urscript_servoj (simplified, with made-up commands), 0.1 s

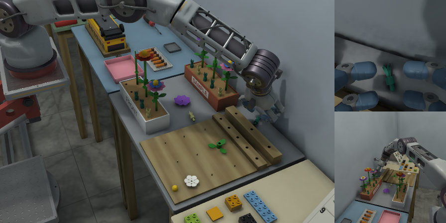R joints 47 70 48 32 61 9, 907 -496 57, 41 25 -88, 33 -94 -11, 27, tips 19 -21 131, 18 21 131, -18 22 130, -18 -22 130. Torso joints 408. Base. Camera 282 -1105 734, 33 69 -64, 90 -43 0
servoj([0.8190, 1.2205, 0.8298, 0.5662, 1.0570, 0.1603])
rq_move(201)
set_thumb([0.019, -0.021, 0.131])
set_index([0.018, 0.021, 0.131])
set_middle([-0.018, 0.022, 0.130])
set_ring([-0.018, -0.022, 0.130])
set_torso([0.408])
set_base([0.000, 0.000, 0.0000])

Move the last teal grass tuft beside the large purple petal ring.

servoj([0.8147, 1.2313, 0.8268, 0.5686, 1.0486, 0.1588])
set_middle([-0.018, 0.022, 0.131])
set_ring([-0.018, -0.022, 0.131])
